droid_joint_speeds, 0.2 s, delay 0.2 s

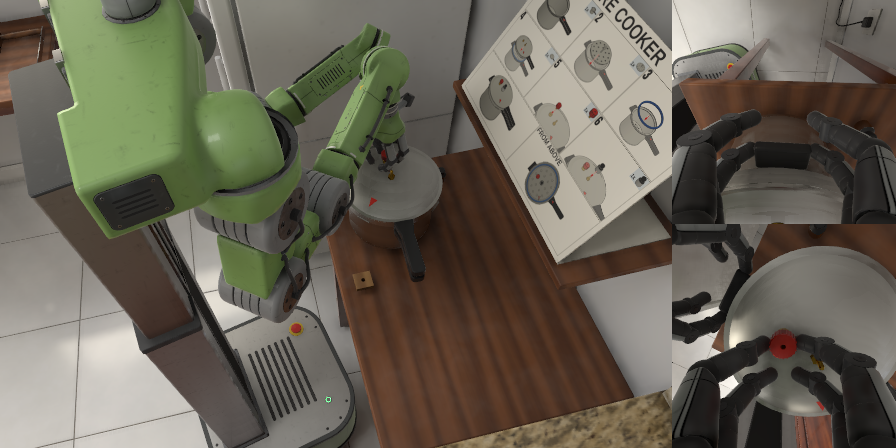R joints -40 -9 83 30 132 131 -119, 424 94 971, 0 0 -100, 36 -93 0, 22, tips 18 -20 146, 18 19 147, -18 15 146, -18 -15 146. L joints 9 -13 54 65 138 144 -73, 465 195 902, -6 -25 -97, 98 -21 0, 43, tips 18 30 147, 18 -30 147, -18 -35 147, -18 34 147. Torso joints 776. Base. Camera 25 -636 1911, 20 54 -82, 91 -42 -5

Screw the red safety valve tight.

[-0.04, 0.13, -0.29, 0.26, -0.11, 0.15, 1.41, 0.98, 0.000, 0.048, -0.027, 0.000, -0.064, -0.043, 0.000, -0.060, -0.040, 0.000, 0.060, -0.040, 0.00, 0.00, 0.00, 0.00, 0.00, 0.00, 0.00, 0.65, 0.000, 0.000, 0.000, 0.000, 0.000, 0.000, 0.000, 0.000, 0.000, 0.000, 0.000, 0.000, 0.000, 0.000, 0.000, 0.00]
